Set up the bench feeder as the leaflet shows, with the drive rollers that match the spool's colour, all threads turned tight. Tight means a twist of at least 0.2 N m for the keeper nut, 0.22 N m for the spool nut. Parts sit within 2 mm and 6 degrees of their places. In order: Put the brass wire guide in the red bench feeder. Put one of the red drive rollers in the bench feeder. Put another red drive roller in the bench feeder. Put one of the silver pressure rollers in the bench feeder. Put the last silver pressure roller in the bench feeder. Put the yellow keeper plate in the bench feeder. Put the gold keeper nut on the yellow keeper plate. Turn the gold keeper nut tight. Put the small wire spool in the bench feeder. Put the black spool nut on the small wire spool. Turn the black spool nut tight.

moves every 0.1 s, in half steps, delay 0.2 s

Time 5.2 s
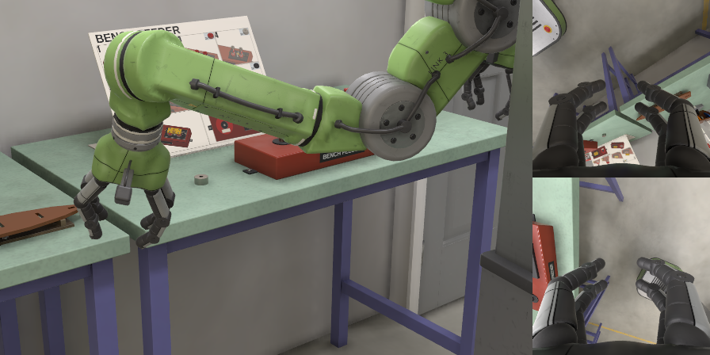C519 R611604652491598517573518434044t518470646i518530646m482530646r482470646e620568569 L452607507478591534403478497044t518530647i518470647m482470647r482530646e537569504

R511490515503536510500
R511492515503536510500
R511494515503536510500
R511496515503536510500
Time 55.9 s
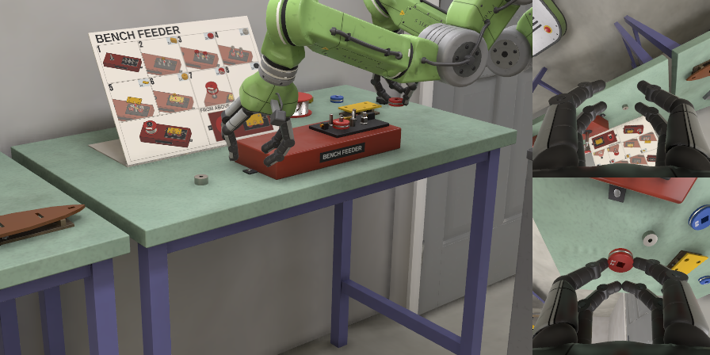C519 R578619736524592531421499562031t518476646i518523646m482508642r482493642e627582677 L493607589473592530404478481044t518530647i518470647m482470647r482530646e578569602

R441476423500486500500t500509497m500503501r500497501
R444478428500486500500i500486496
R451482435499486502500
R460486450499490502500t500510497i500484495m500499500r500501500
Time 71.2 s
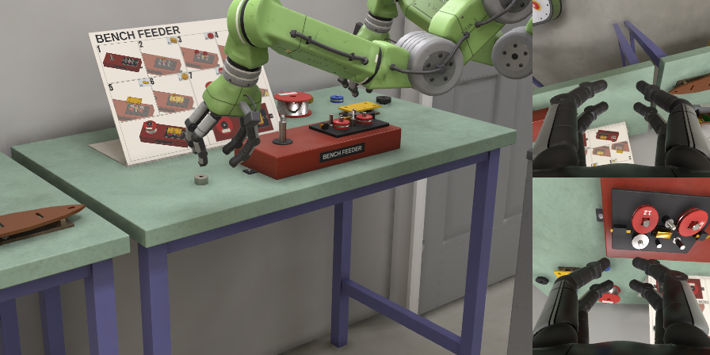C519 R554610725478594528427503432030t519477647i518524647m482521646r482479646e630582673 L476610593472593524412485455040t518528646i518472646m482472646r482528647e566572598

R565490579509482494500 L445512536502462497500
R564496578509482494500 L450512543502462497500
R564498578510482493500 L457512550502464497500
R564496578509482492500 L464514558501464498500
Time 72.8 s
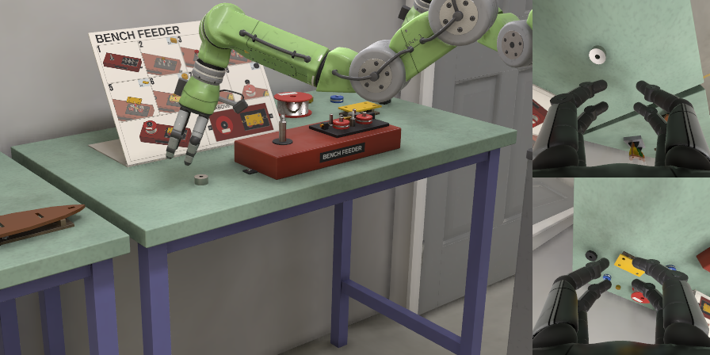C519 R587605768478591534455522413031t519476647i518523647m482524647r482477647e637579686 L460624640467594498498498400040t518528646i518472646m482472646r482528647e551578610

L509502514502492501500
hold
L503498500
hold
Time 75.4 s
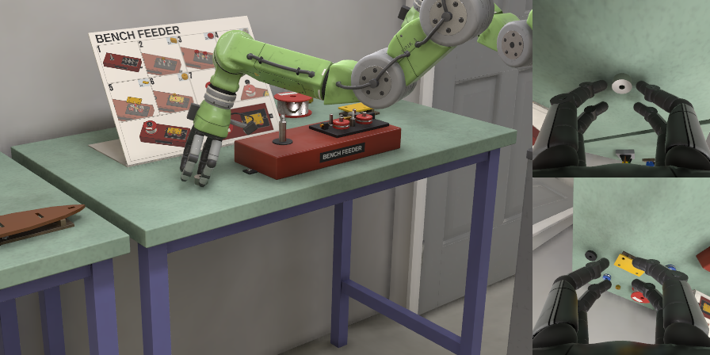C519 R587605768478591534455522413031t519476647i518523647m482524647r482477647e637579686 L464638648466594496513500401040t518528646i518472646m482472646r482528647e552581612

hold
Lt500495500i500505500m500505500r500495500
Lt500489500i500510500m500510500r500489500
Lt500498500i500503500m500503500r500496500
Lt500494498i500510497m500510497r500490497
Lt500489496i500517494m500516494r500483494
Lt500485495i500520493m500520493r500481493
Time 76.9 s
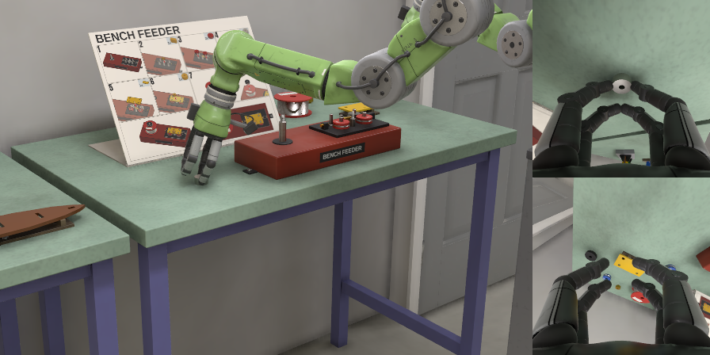C519 R587605768478591534455522413031t519476647i518523647m482524647r482477647e637579686 L464637648466594496512500401022t518519646i518481646m482494641r482506642e552581612

L525454544500518497500
L537458571499526494500
L546464585499532494500
Re499502502 L551468589500534497500e502480524
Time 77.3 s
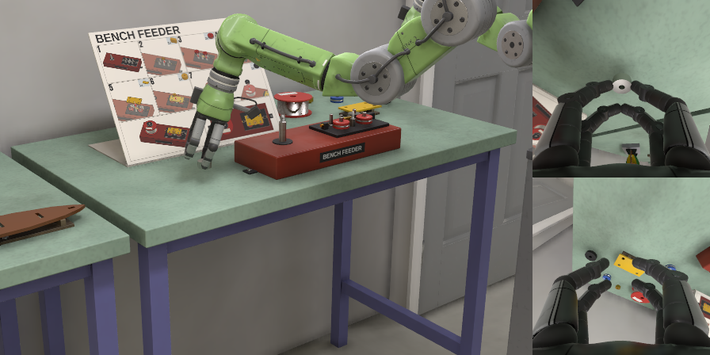C519 R587605767478591534455522413031t519476647i518523647m482524647r482477647e637579686 L466629653467594498506500400022t518519646i518481646m482494642r482506642e552580613

L558470586500534497500
L564472581501534496500
L571476576501534496500
L576480572502536497500
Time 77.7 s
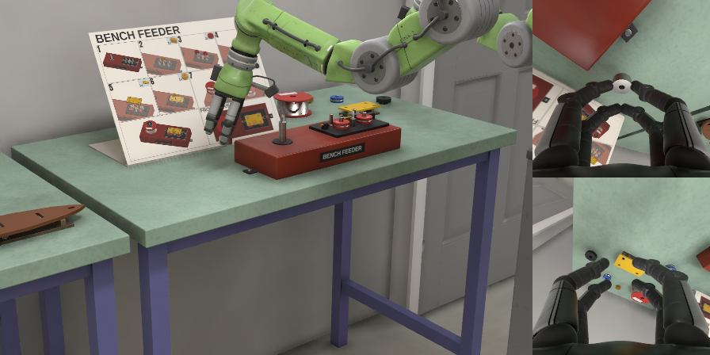C519 R587605768478591534455522413031t519476647i518523647m482524647r482477647e637579686 L477622672469595505482499402022t518519646i518481646m482494642r482506642e553576618

L579480567503536500500
L584482561503534500500
L591484556501534498500
L591482552503534500500
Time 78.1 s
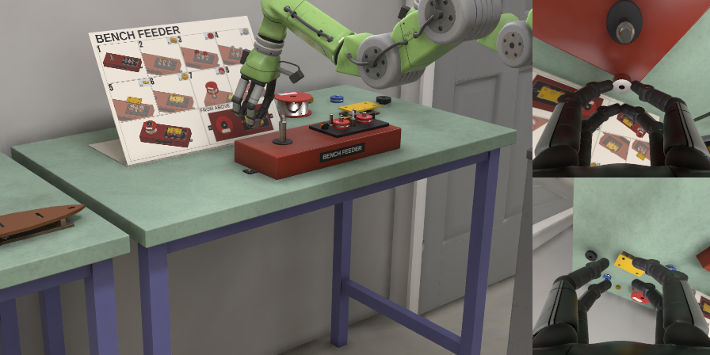C519 R587605768478591534455522413031t519476647i518523647m482524647r482477647e637579686 L493618688473595513457500410022t518519646i518481646m482494642r482506642e557575621

L596482545504534501500
L599484538503536502500
L596484530503534502500
L589484525503530502500
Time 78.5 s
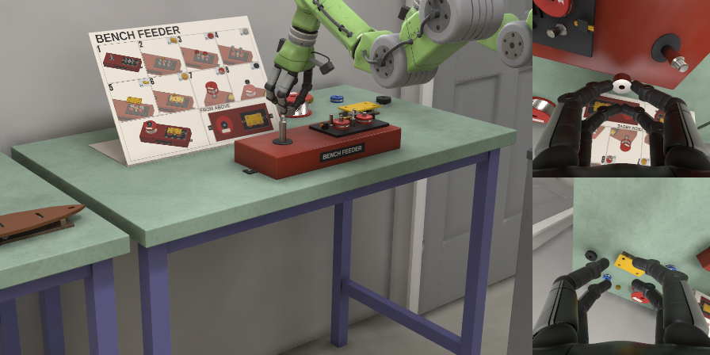C519 R587605768478591534455522413031t519476647i518523647m482524647r482477647e637579686 L512614700477595520436501423022t518519646i518481646m482494642r482506642e562575621

L572488517502524501500
L547492511502516501500
L525494504501508498500
L510496500501504498500
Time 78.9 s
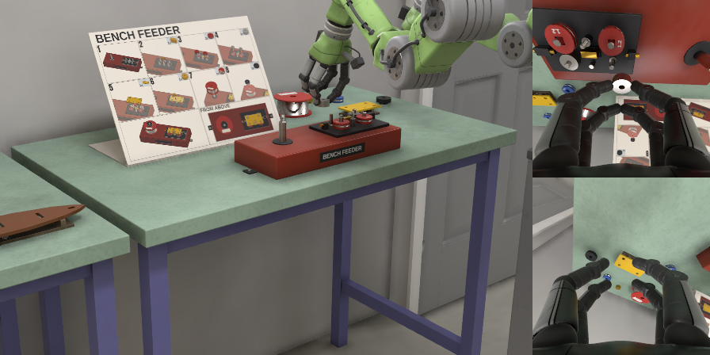C519 R587605768478591534455522413031t519476647i518523647m482524647r482477647e637579686 L531611706479594527421500439022t518519646i518481646m482494642r482506642e567576619

hold
hold
hold
hold
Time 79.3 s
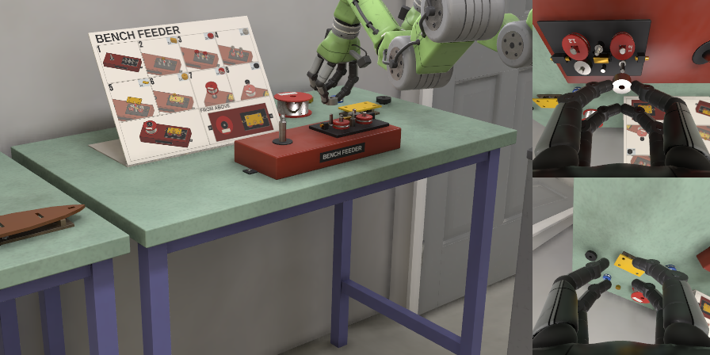C519 R587605768478591534455522413031t519476647i518523647m482524647r482477647e637579686 L534611707481594528418500443022t518519646i518481646m482494642r482506642e568576619

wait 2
L501508498
L500516497
L500522497
L501522496
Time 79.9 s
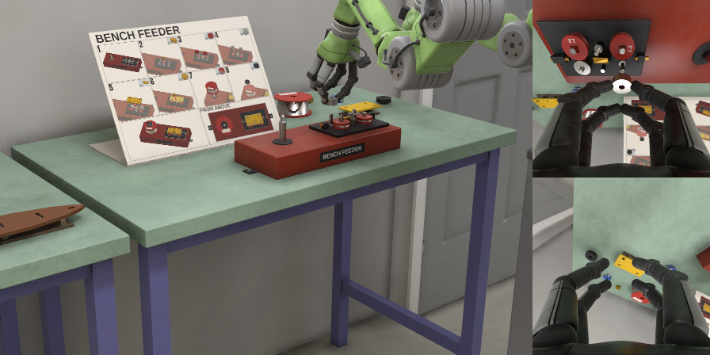C519 R587605768478591534455522413031t519476647i518523647m482524647r482477647e637579686 L534612707481594528418500442022t518519646i518481646m482494642r482506642e568576619

L502518497
L501516498
L501514498
L500514497
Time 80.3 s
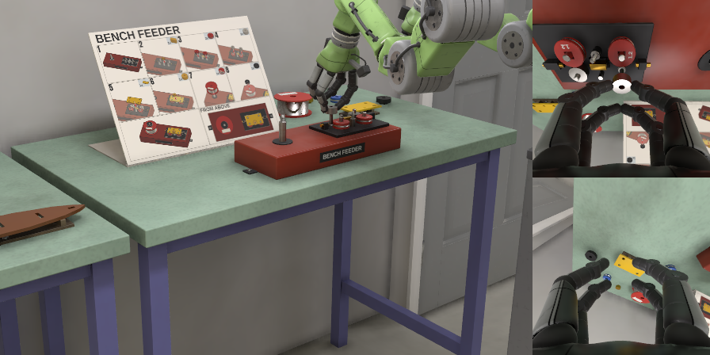C519 R587605768478591534455522413031t519476647i518523647m482524647r482477647e637579686 L534616706481594528418500442022t518519646i518481646m482494642r482506642e568578618

L500514497
L500514497
L501514498
L501510498
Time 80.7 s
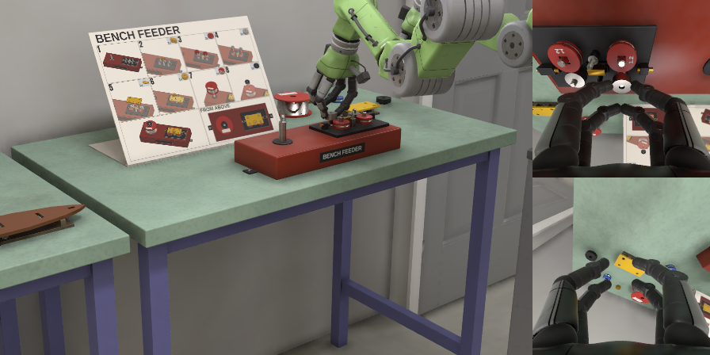C519 R587605768478591534455522413031t519476647i518523647m482524647r482477647e637579686 L534620706481594528418500442022t518519646i518481646m482494642r482506642e569579617

L501506498
hold
hold
L500498497
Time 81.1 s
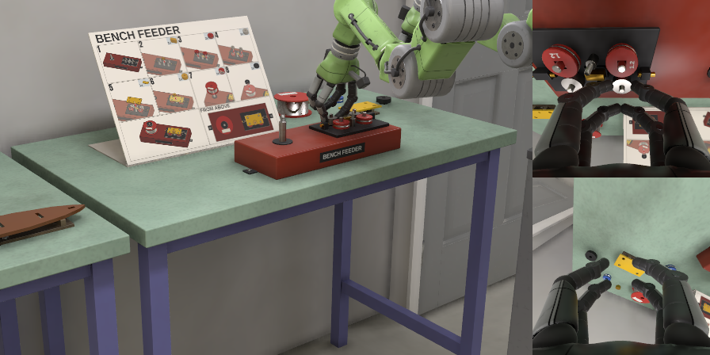C519 R587605768478591534455522413031t519476647i518523647m482524647r482477647e637579686 L534622706481594528418500443022t518519646i518481646m482494642r482506642e569579617

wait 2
Lt500490497i500514495m500504499r500496499
Lt500497499i500505499m500501500r500499500
Lt500501500i500499500m500499500r500501500
Lt500501500i500499500m500499500
Lt500502500i500499500m500498500r500502500
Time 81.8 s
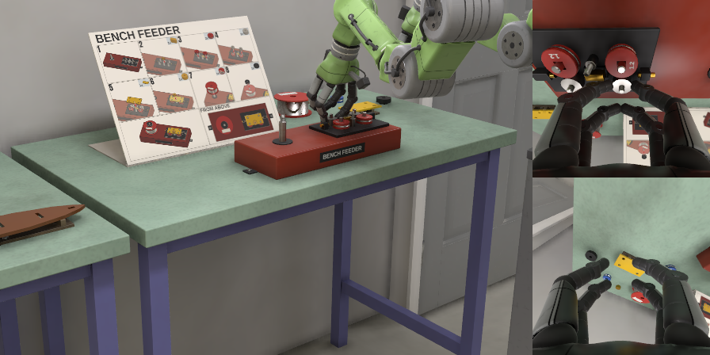C519 R587605768478591534455522413031t519476647i518523647m482524647r482477647e637579686 L534622706481594528418500443023t518520646i518481646m482494642r482507642e569579617

Lt500502500i500498500m500497500r500502500
Lr500502500
Lt500500499
L501498498t500499500m500497501r500503501
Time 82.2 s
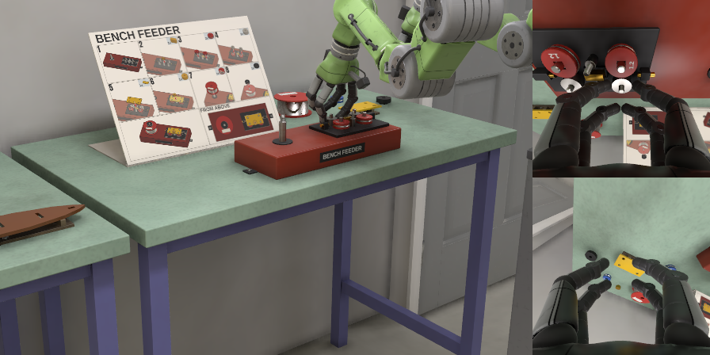C519 R587605768478591534455522413031t519476647i518523647m482524647r482477647e637579686 L534622706481594528418500443028t518522646i518479646m482491642r482509642e569579617

L501488498
L500474497
L494456495m500494502r500507502
L480448493499502502500t500501500m500492502r500509502
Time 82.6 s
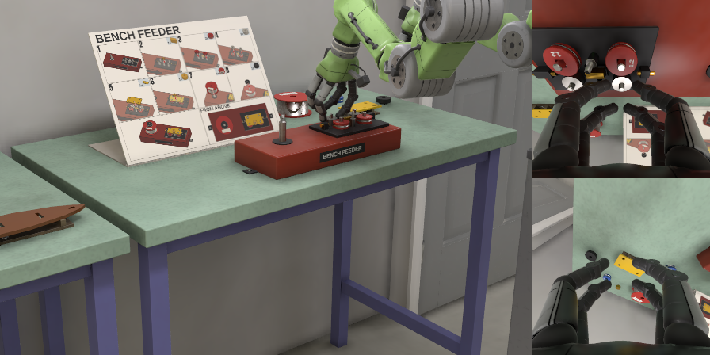C519 R587605768478591534455522413031t519476647i518523647m482524647r482477647e637579686 L534621706481594528418500443029t518522646i518478646m482488643r482511643e569579617

Re499502502 L448460486499504502500i500499500m500491502r500509502e486478509
L417478477499506502500m500494502r500506502
L398490473499506504500m500496502r500504502
L394492470499506504500
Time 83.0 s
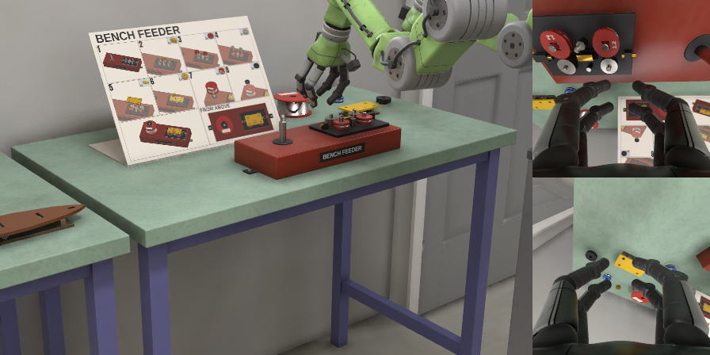C519 R587605768478591534455522413031t519476647i518523647m482524647r482477647e637580686 L526612704481594528417499444030t518523646i518477646m482480645r482520645e567576618

L394490470499506504500
L394490470499506504500
L397490470498506506500
L399488468498506506500
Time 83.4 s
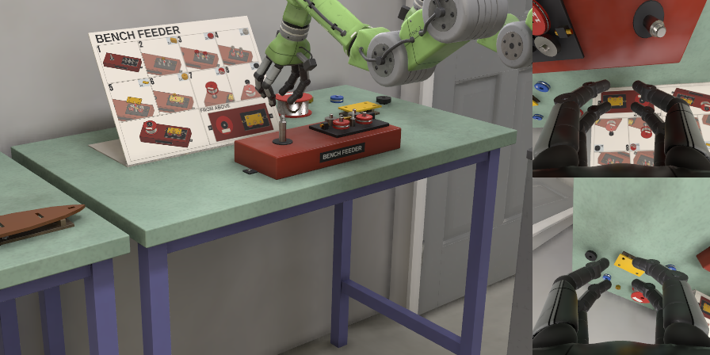C519 R587605768478591534455522413031t519476647i518523647m482524647r482477647e637580686 L504610699480594529414497449030t518523646i518477646m482477647r482523647e561574620

L401486462499506504500
L403484452499508504500
L413482439498508506500
L424478428498506506500
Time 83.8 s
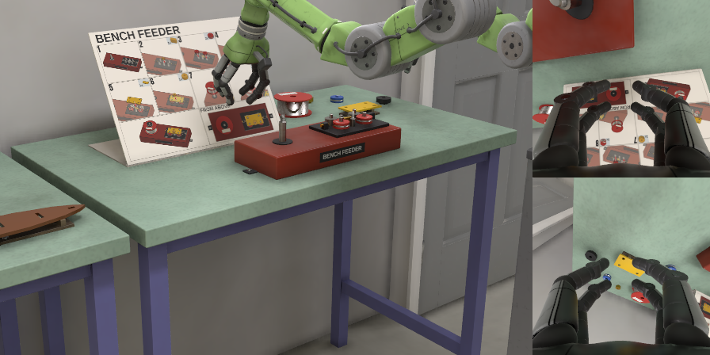C519 R587605768478591534455522413031t519476647i518523647m482524647r482477647e637580686 L482608691479593529412495453030t518523646i518477646m482477647r482523647e551571623

L435474416498506506500
L446472409498508506500
L458472403499506504500
L465472401499506504500
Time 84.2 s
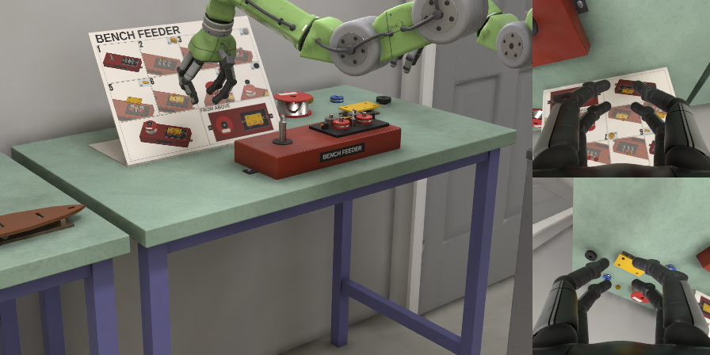C519 R587605768478591534455522413031t519476647i518523647m482524647r482477647e637580686 L466604675477593529410491458030t518523646i518477646m482477647r482523647e543569620

L472474398498506503500
L481478396496506505500
L495484394496508505500
L512492394498508503500
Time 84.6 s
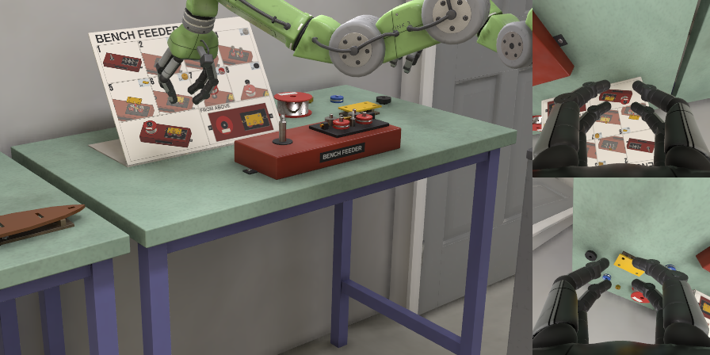C519 R587605767478591534455522413031t519476647i518523647m482524647r482477647e637580686 L458598654476592530408488463030t518523646i518477646m482477647r482523647e541567612

L530498394498508503500
L545504401496508505500
L557512408498506503500
L563516413498506503500
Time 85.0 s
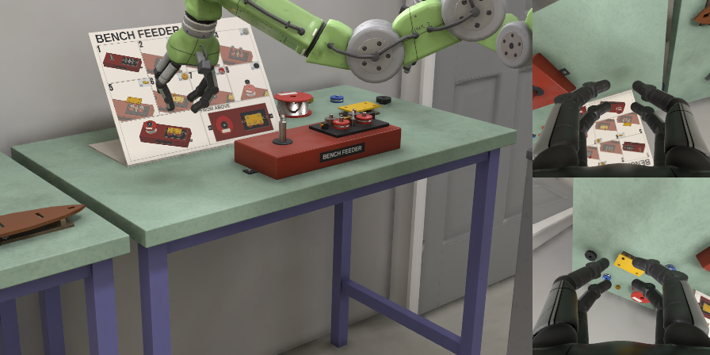C519 R586605767478591534455522413031t519476647i518523647m482524647r482477647e637580686 L461597631475592530406484469030t518523646i518477646m482477647r482523647e547568604

L569518415498506503500
L569520415496506502500
L568520416496508502500
L567520418496508502500
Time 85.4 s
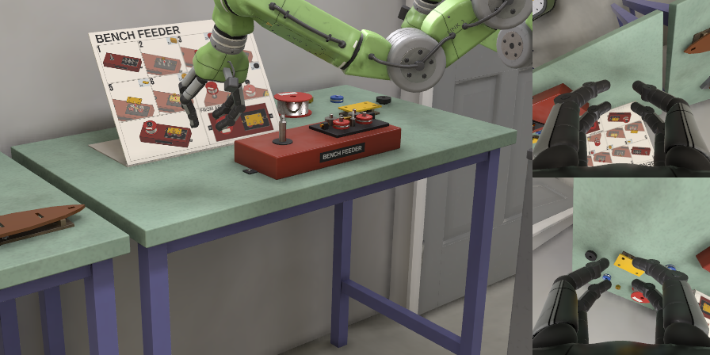C519 R587605767478591534455522413031t519476647i518523647m482524647r482477647e637580686 L475600613473591530405481473030t518523646i518477646m482477647r482523647e561571599

L563518423497506500500
L557516431499504502500
L543512450499504502500
L526508469
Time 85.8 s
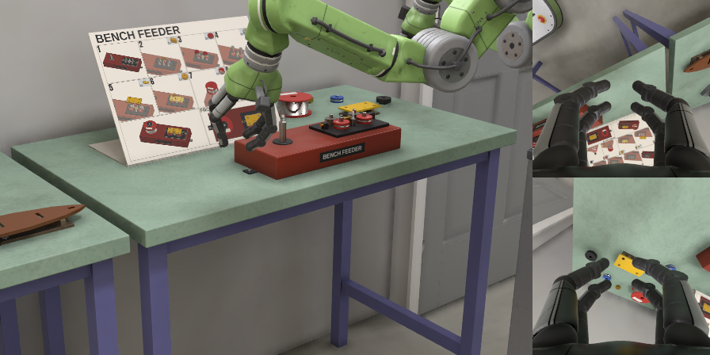C519 R587605768478591534455522413031t519476647i518523647m482524647r482477647e637580686 L488604596472591530405478479030t518523646i518477646m482477647r482523647e574571600

L512504484
hold
hold
hold
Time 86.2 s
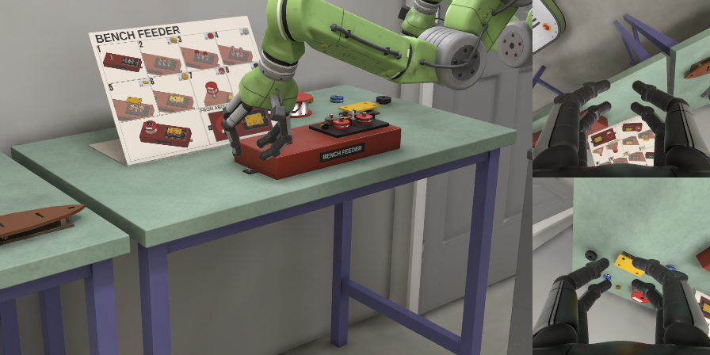C519 R587605768478591534455522413031t519476647i518523647m482524647r482477647e637580686 L493605590472591530405478480030t518523646i518477646m482477647r482523647e577571602

B502501500
B510506500
B521512500
B532518499
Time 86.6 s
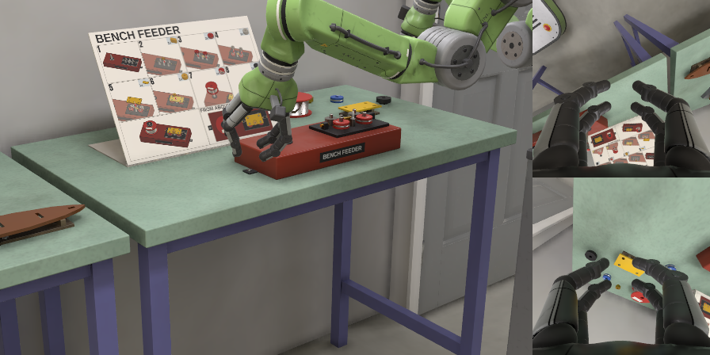C519 R586605768478591534455522413031t519476647i518523647m482524647r482477647e636580686 L493605590472591530405478480030t518523646i518477646m482477647r482523647e577571602

B541523499
B548528499
B552531499
B554532499
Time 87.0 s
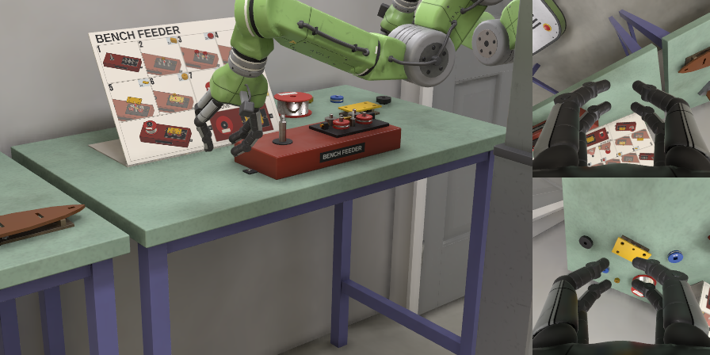C519 R572605774478591534455522413031t519476647i518523647m482524647r482477647e623580692 L478605597472591530405478480030t518523646i518477646m482477647r482523647e564571607

B554531500
B552529500
B547526499
B539523499
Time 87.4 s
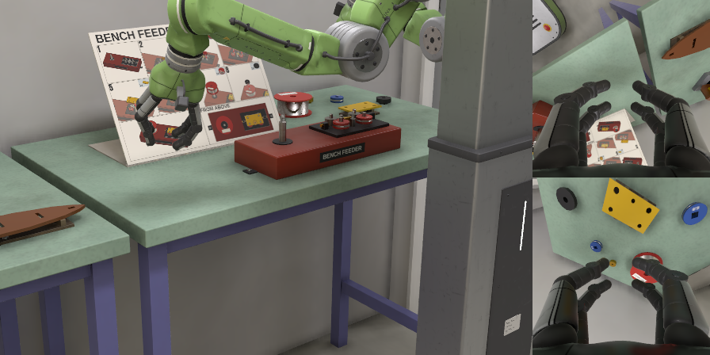C519 R546605785479591534455522413031t519476647i518523647m482524647r482477647e599580702 L452606607473591530404478480030t518523646i518477646m482477647r482523647e539571618

B530518499
B520511500
B509505500
hold
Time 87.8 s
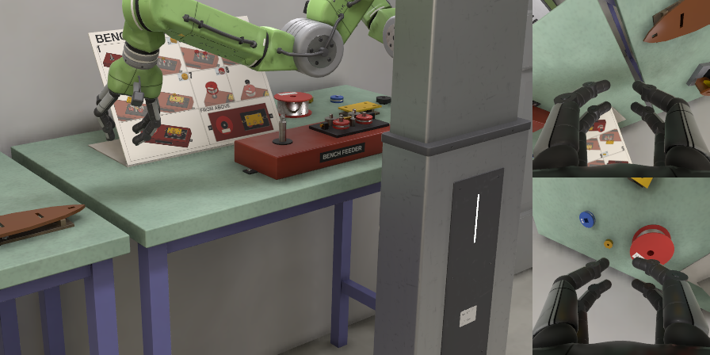C519 R529606792479592534455522414031t519476647i518523647m482524647r482477647e581580709 L435606615473591530404478481030t518523646i518477646m482477647r482523647e521570626

hold
hold
hold
hold
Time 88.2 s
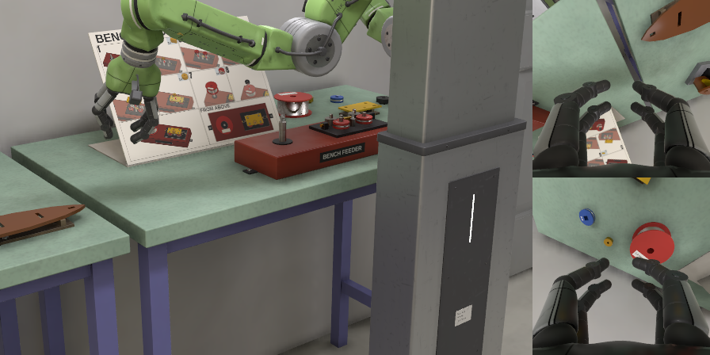C519 R530605792478591535455522414031t519476647i518523647m482524647r482477647e579580710 L435605615472591531404478480030t518523646i518477646m482477647r482523647e519570627

hold
hold
hold
hold
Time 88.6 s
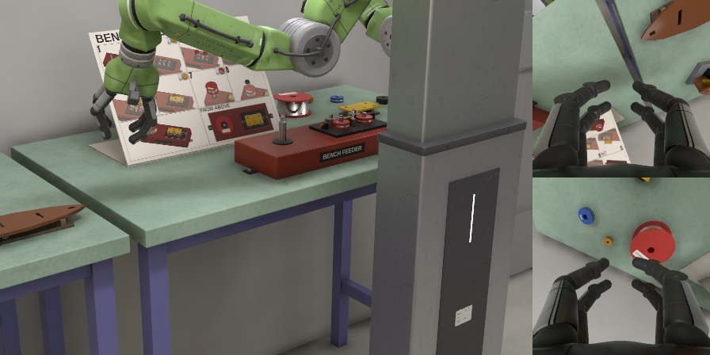C519 R529606793479591534455522413031t519476647i518523647m482524647r482477647e579580711 L434606616473591530404478481030t518523646i518477646m482477647r482523647e519571627

R504498498493532512500t500498500i500502500m500502500r500498500
R500500500485566524500t500492500i500508500m500508500r500492500
R500500500481578528500t500487500i500513500m500513500r500487500
R500498500482578531500t500485500i500516500m500516500r500484500
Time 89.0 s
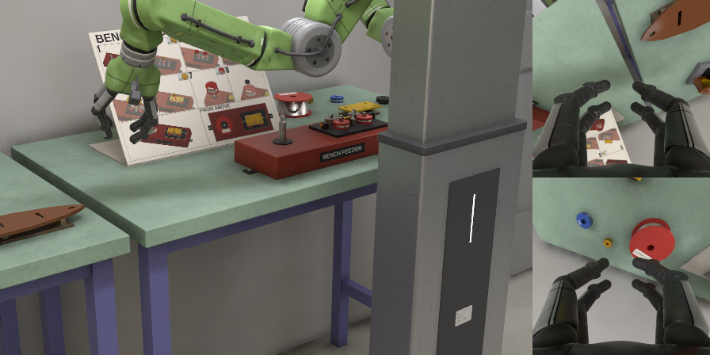C519 R529605792479591535441516421033t519475647i518524647m482525647r482475647e579580711 L435605615473591530404478480030t518523646i518477646m482477647r482523647e519571627

R501500498482580531500
R501498498483580530500
R502498497481578528500
R504498498481574528500
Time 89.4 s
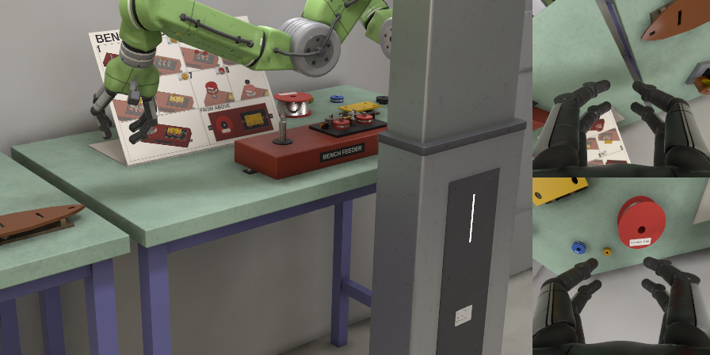C519 R529606793479591535406490468065t519459647i518540647m482540647r482460647e579581711 L434606615473591530404478481030t518523646i518477646m482477647r482523647e519571627

R515508494484556518500
R528516489485536506500
R541522485482526501500
R545524483480526500500
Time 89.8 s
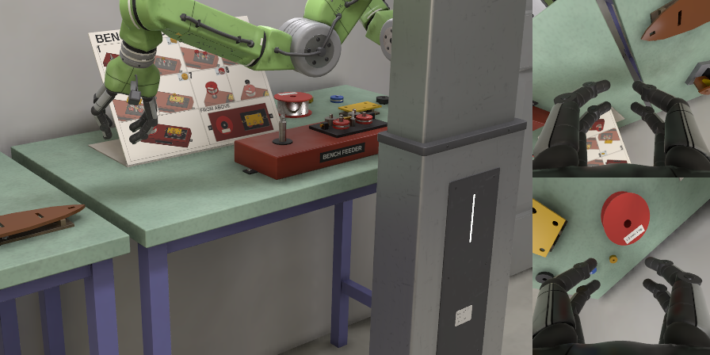C519 R531607792480592533405474516067t519459647i518541647m482542647r482458647e579582711 L434606615473591530404478481030t518523646i518477646m482477647r482523647e519571627

R546526482481528498500
R546526482481530498500
R545526483482530497500
R545526483482530497500
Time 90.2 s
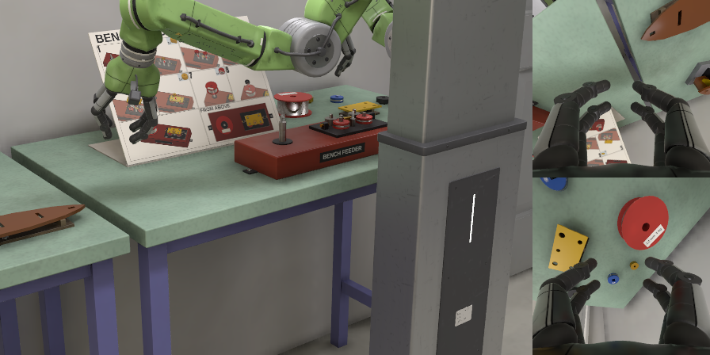C519 R540612788486596523410477538067t519459647i518541647m482542647r482458647e581582710 L434605615473591530404478481030t518523646i518477646m482477647r482523647e519571627

R545526483482530497500
R548526483484530495500
R546526482483530492500
R545524483483528492500
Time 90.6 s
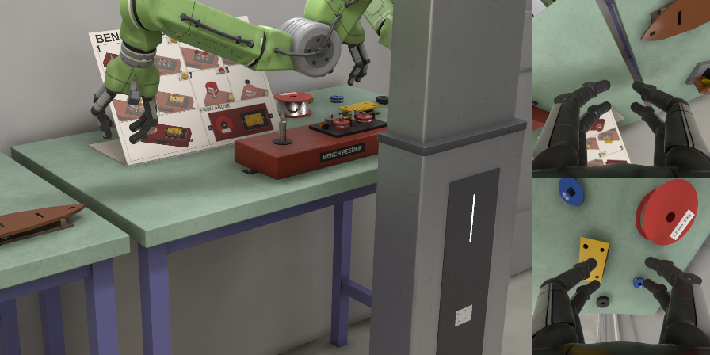C519 R550618784492599513421485560067t519459647i518541647m482542647r482458647e583583710 L434606615473591530404478481030t518523646i518477646m482477647r482523647e519571627

R539522484486526495500
R534520488489522494500
R526516489492516494500
R516508492495510496500
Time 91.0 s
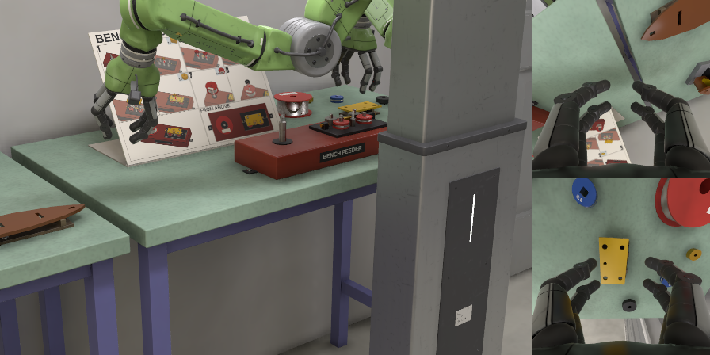C519 R559623781498600503435496576067t519459647i518541647m482542647r482458647e585583709 L434605615473591530404478481030t518523646i518477646m482477647r482523647e519571627

R508504496498506499500
R504500498
hold
hold
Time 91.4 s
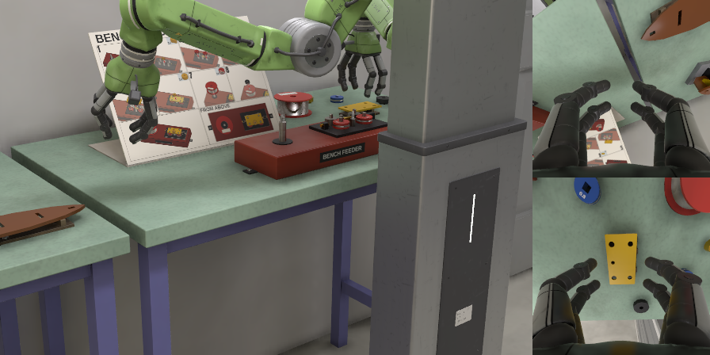C519 R562625780500600500440500580067t519459647i518541647m482542647r482458647e586583709 L434606615473591530404478481030t518523646i518477646m482477647r482523647e519571627

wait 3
R501508498e498512503 Le498510499
R500518497
R498530499
R497536500500500500500
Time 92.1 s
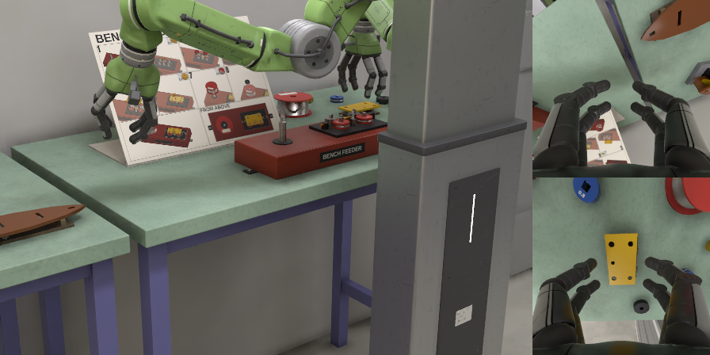C519 R562627780500600500440500580067t519459647i518541647m482542647r482458647e586584709 L434606615473591530404478481030t518523646i518477646m482477647r482523647e518571627

R501536498
R501526498500500500500
R501520498
R501514498
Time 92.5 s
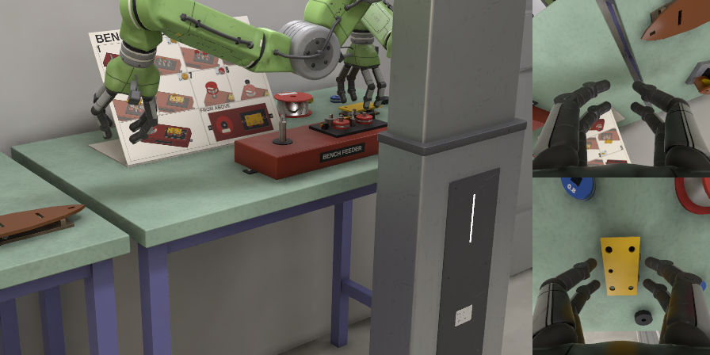C519 R562634780500600500440501580067t519459647i518541647m482542647r482458647e586587709 L434606616473591530404478481030t518523646i518477646m482477647r482523647e518572627

R501508498
hold
hold
hold
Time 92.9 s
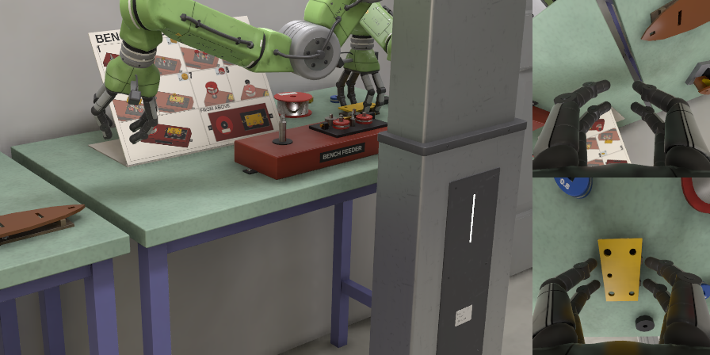C519 R562637780500600500440500580067t519459647i518541647m482542647r482458647e586587708 L434606615473591530404478481030t518523646i518477646m482477647r482523647e518572627

hold
Rt500506500i500494500m500494500r500506500
Rt500511500i500489500m500489500r500511500
Rt500503500i500495500m500495500r500505500
Rt500506499i500488498m500488498r500510498
Rt500512497i500479495m500479495r500519496
